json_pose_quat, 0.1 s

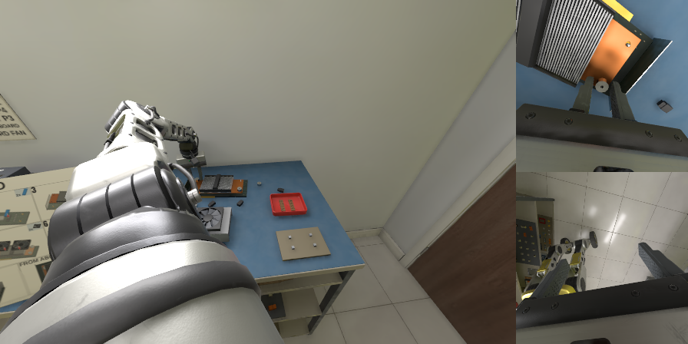R 280 -356 1143, 0 0 -100, 0 -100 0, 110. L 188 745 883, 0 0 -100, -97 26 0, 28. Base. Head 57 36. Camera 87 74 1360, 44 68 -58, 84 -54 0
{"right": {"position": [0.280, -0.356, 1.143], "rotation": [0.000, -1.000, 0.000, 0.000], "gripper": 0.110}, "left": {"position": [0.188, 0.745, 0.883], "rotation": [0.001, -0.610, 0.792, 0.000], "gripper": 0.028}, "base": [0.000, 0.000, 0.000], "head": [1.000, 0.620]}

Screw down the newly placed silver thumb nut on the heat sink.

{"left": {"position": [0.187, 0.745, 0.883], "rotation": [0.001, -0.689, 0.724, 0.001]}, "head": [0.997, 0.620]}
